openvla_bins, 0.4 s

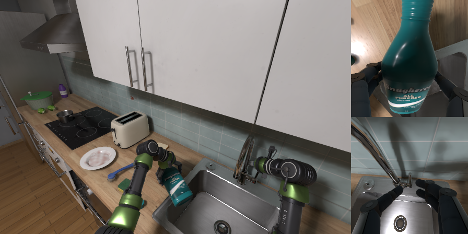R 395 232 733, 33 33 88, 88 23 -41, 25, tips 0 -22 145, 12 21 147, -12 21 147. L -24 307 831, 16 86 49, 87 -36 34, 92, tips 0 54 145, 12 -54 147, -12 -55 146. Camera 1667, 0 -88 -47

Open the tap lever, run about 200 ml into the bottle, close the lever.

128 128 128 128 128 128 52 128 128 128 128 128 128 128 128 128 176 129 112 193 158 145 155 128 128 128 128 128 128 128 128 128
